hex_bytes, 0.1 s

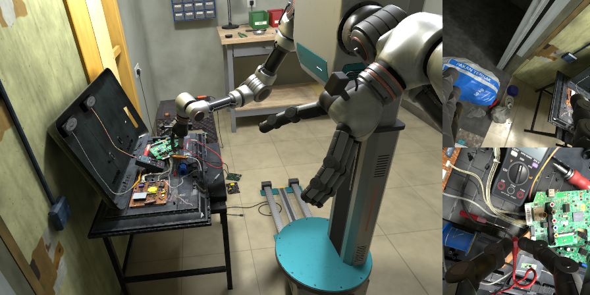R -265 711 1217, -37 93 5, -50 -24 83, 4, tips 0 -12 145, 23 96 135, 0 9 147, -23 91 138. L 90 267 406, -75 66 -6, -36 -33 87, 126, tips 0 76 145, 23 -74 147, 0 -74 147, -23 -74 147. Base. Camera 855, -3 51 86, 100 7 0

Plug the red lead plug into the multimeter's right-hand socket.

87182282D7B589F777FFF800800800800800800800800800800800800800800800800800800000800800800800800800800800800800800800800800800
